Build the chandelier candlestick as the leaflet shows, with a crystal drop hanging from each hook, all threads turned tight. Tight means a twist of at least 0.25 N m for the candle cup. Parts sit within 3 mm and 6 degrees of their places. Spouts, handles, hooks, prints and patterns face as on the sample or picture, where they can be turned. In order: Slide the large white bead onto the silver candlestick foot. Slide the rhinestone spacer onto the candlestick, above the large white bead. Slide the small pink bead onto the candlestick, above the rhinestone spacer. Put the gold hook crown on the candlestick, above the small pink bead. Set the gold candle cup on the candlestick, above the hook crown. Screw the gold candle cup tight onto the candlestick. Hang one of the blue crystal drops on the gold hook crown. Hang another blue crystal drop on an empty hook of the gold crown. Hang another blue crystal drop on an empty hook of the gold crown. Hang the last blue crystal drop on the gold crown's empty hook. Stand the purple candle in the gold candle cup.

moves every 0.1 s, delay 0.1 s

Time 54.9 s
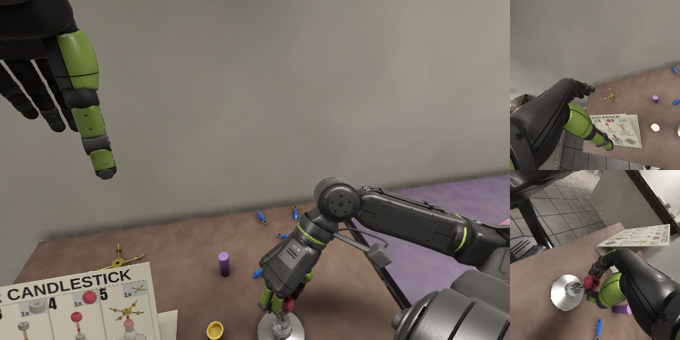C535 R515619303500600500419500441027t515524624i524565625m506567625r490542556l478541552e603585301 L460530299500600499558499419096t515512623i521394624m504394625r487393622l472396602e415501234

hold
R499514499
R500528499
R500529498
R500521498t502515497i499492498m500493498r500501499
R499512499t501505499i500497499m500498499r500501500
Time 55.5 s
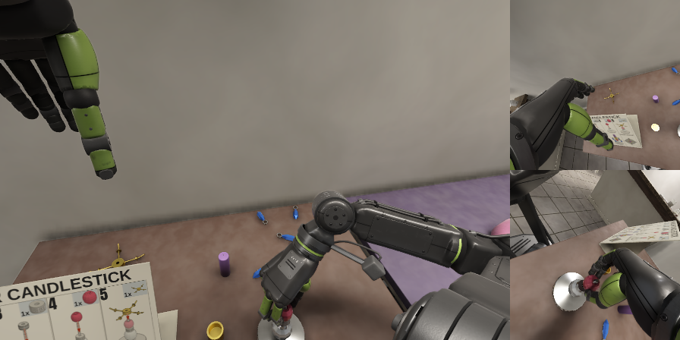C535 R515628303500600500419500441027t515524624i524565625m506567625r490542556l478541552e603589299 L460530299500600499558499419096t515512623i521394624m504394625r487393622l472396602e415501234

R499504499t500499500i500501500m500501500r500499500
Rt500497500i500503500m500503500r500499500
Rt500495500i500505500m500505500
Rt500492500i500511500m500509500r500499504l500499501
Rt500495500i500509500m500507500l501498506
